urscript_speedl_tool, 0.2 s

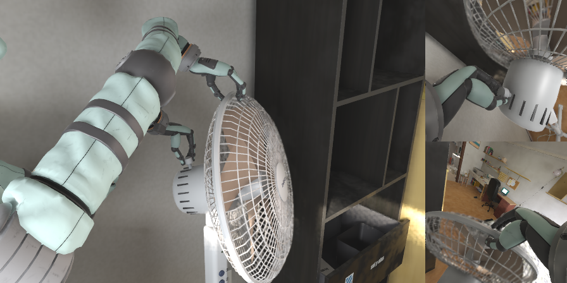R 32 237 886, 31 92 24, 91 -21 -36, 28, tips 13 23 104, 18 60 105, 4 67 105. L -72 411 928, 20 98 -4, -71 12 -69, 10, tips 15 -21 105, 19 -48 107, 6 -41 103. Camera 1497, -1 37 93, 100 2 0

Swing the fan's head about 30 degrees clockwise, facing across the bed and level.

speedl(in_tool([0.000, 0.000, 0.000, 0.00, 0.00, 0.00]), a=5) # right
rq_move(214) # right
set_thumb([0.000, 0.000, 0.000]) # right
set_index([0.000, 0.000, 0.000]) # right
set_middle([0.000, 0.000, 0.000]) # right
speedl(in_tool([0.002, -0.003, 0.012, 0.00, 0.00, 0.00]), a=5) # left
rq_move(255) # left
set_thumb([-0.017, 0.187, 0.097]) # left
set_index([0.017, -0.155, 0.091]) # left
set_middle([0.011, -0.034, 0.022]) # left
